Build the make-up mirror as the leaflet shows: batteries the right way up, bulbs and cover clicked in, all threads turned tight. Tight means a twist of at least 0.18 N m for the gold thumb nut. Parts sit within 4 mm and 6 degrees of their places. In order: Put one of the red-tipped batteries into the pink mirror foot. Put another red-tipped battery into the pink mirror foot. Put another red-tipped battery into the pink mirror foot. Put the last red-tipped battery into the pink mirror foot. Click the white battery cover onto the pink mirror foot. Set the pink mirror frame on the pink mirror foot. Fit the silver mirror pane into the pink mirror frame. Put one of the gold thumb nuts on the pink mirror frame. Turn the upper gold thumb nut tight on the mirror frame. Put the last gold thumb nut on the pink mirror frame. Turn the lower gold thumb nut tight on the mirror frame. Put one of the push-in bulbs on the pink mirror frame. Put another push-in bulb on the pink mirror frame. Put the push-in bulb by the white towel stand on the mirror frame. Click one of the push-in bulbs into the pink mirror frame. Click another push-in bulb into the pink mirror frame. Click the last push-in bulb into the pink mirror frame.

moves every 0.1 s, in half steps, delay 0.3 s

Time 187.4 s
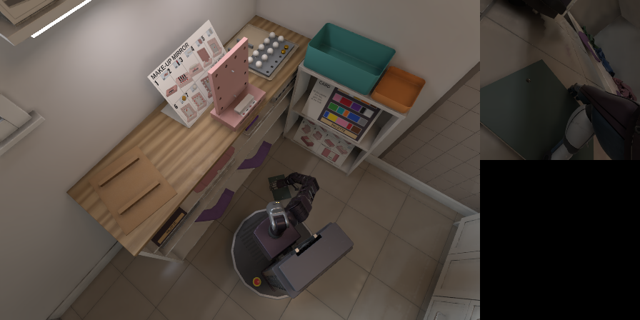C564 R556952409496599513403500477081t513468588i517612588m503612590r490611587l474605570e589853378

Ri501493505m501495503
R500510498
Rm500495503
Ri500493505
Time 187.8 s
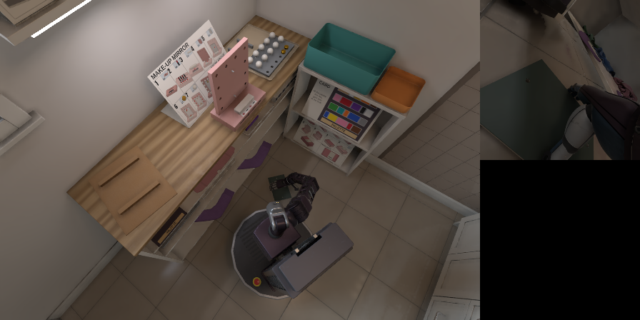C564 R556952409497599513403500477081t513468589i518612589m503612590r490611587l474605570e590853378

Rt500502502i500495503m500497502r500497503l501498502
Rt500507505i500494504m500496502r500494505l501496504
Rt500514509i500491506m500494503
Rt500513509r500497502
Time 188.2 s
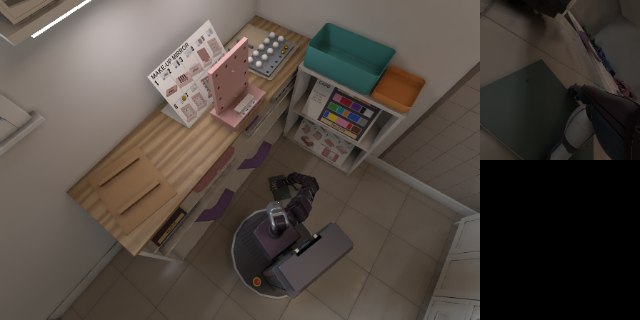C564 R556952409497599513403500477081t513468589i518612588m503612590r490611588l475604571e589853378

Rt500508506i500494504m500496502
Rt500505504i500496503m500497502r500498501
hold
hold
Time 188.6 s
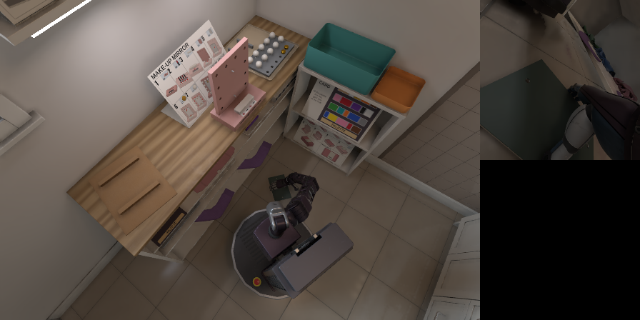C564 R556952409497599514403500477081t513469589i518611589m503611590r490610589l476599577e589853378

hold
R498506498r500498501
R498504498
R498502500500500500500m500497502
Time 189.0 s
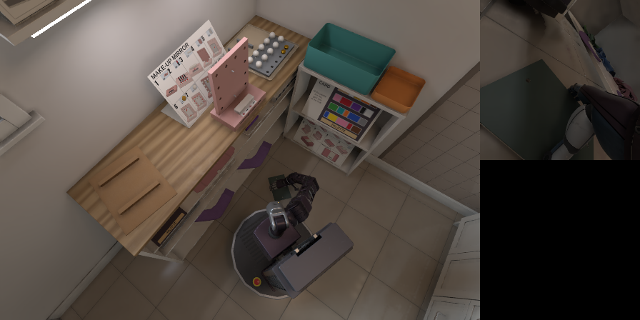C564 R556952409497599514403500477081t513469589i518612588m503612589r490610589l476599577e589853378

R500500500r500499501
R500498500
R500494500
R500490500
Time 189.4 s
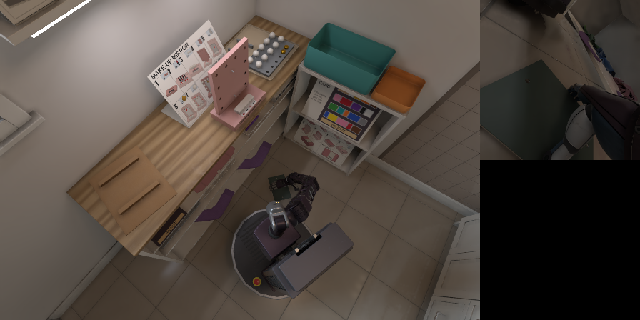C564 R556952409497599513403500477081t513469589i518611589m503611590r489609589l476599577e590852378

R500486500
R500486500m500499501r500499501l500501499
R502486500t500503502i500498501m500498501r500499500l499505495
Rt500497499i500501500m500500501r500501499
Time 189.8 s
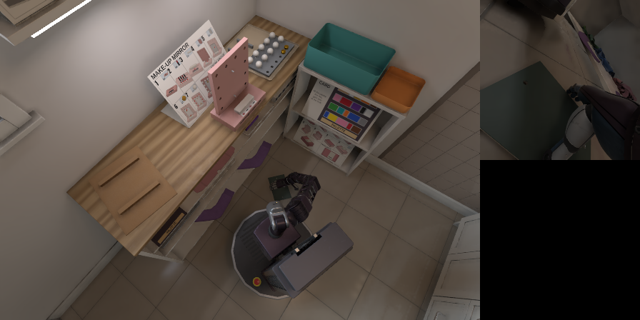C564 R556950409497599514403500477081t513472592i518608591m503609591r490609590l476599577e592850379

R500496500r500501499
Rt500497498
hold
R500498500
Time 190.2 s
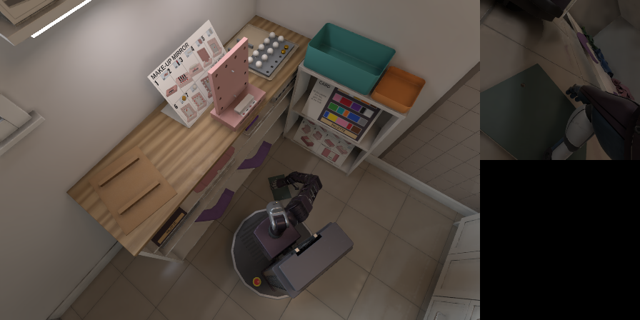C564 R556948409497599513403500477081t513472592i518608592m503609592r489609589l475603573e593849379

R500486500
R500472500
R500460500
R500468500
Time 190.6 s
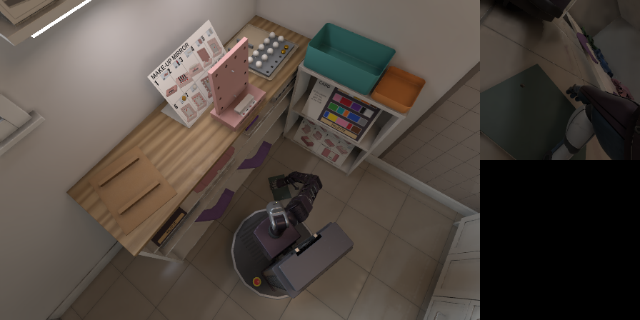C564 R556947409497599513403500477081t513471591i518609591m503609592r489609589l475603572e594847379

R500486500
hold
R500498500
hold
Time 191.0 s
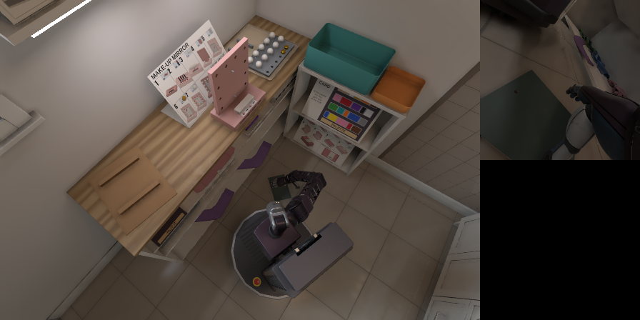C564 R556941409497599514403501477081t513471591i518609591m503609592r489609589l475603572e598842380

hold
hold
Rt500501501i499497502m500493503r500499501
Rt502506506i498491507m500467505r499483507l500496504
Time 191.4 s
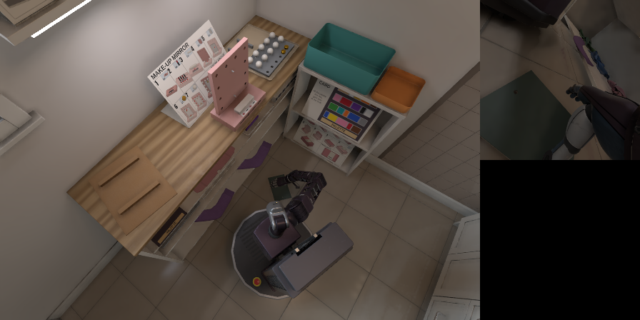C564 R556941409497599513403500477081t513471591i518609591m503609592r489609589l475603572e598842380

Rt500513510i496485510m501440490r500444501l503468516
Rt500516510i496484510m502442474r502433478l506439504
Rt500513506m501464469r503450462l506438475
Rt499507503r502480470l504464463
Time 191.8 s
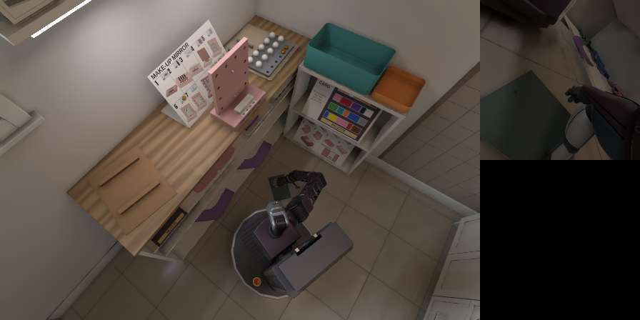C564 R556941409497599513403500477081t514477597i515600598m504573596r489584597l476594582e598842380

Rm500497492r501495487l502491474
Rm500499495r500499495l501499492
Rr500500495l501501497
Rt500506501i500494501r500500496
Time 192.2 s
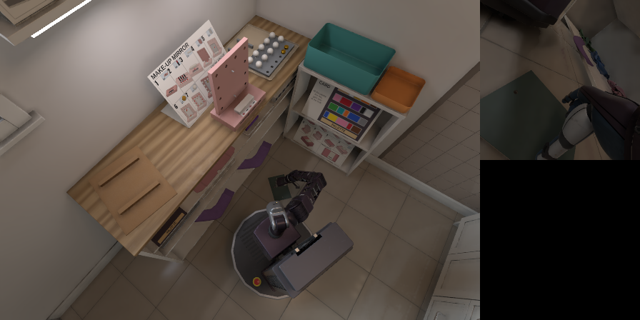C564 R556941409497599513403500477062t513489603i513589604m505537566r491534560l482532554e598842380

Rt501510499i500486495
Rt500512495i500484489l500500499
Rt500513488i500488487
Rt500511488i501490492
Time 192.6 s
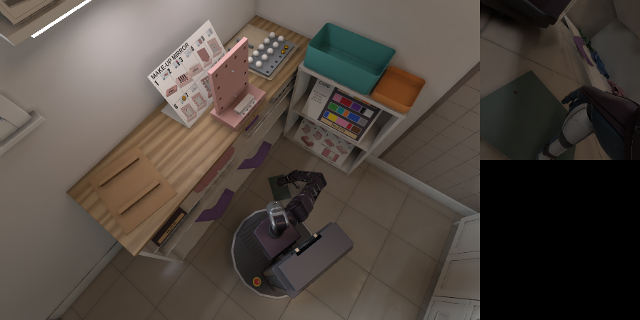C564 R556941409497599513403500477051t513495604i513581604m505537562r492534556l482533551e598842380

Rt500512492i500497497
Rt500507497i500495500
Ri500497500
Rt500502499i500497499
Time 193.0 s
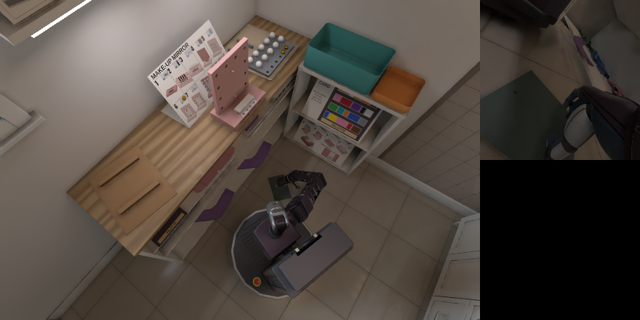C564 R556941409497599513403500477028t513511592i513566591m505537562r492534555l482533550e598842380

Rt501510497i502490496m501500498r500500498l500500498
Rt500501499i500497499m501500500r500499500l500499500
Rt501506499i501493499m500500498r500500499l500500499
Rt500496501i499505502m500500501r500500501l500500501
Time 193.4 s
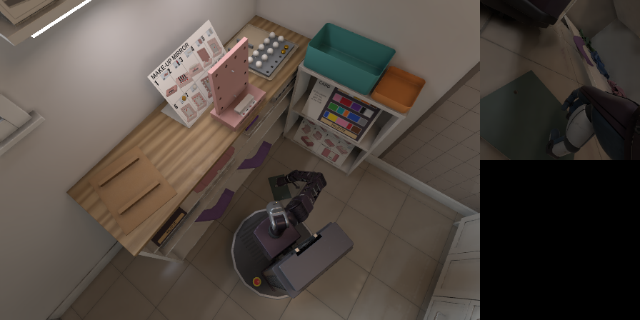C564 R556941409497599513403500477019t513517590i514561590m505537562r492534555l482533549e598842380

hold
Rt500496501
hold
hold
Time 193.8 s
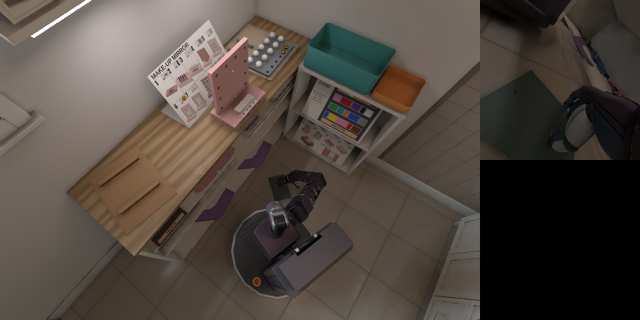C564 R556941409497599513403500477019t513518590i514561591m505537562r492534555l482533550e598842380

B500501499
B500509491
B499523476
B499538460
